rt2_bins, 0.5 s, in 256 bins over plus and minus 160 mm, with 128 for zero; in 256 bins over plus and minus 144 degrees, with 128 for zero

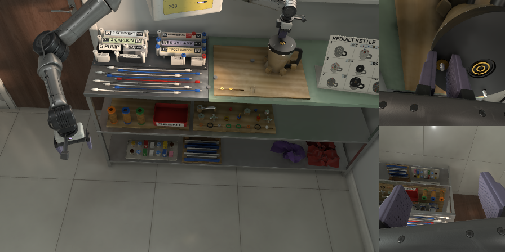R 490 -539 365, 0 0 -100, 0 -100 0, 94. L -101 606 209, 0 0 -100, 95 -30 0, 17. Base. Camera 1278 -337 1456, -57 17 -80, 26 97 2

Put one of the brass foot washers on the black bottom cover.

0 128 128 128 128 128 128 0 128 128 128 128 128 128 168 128 128 128
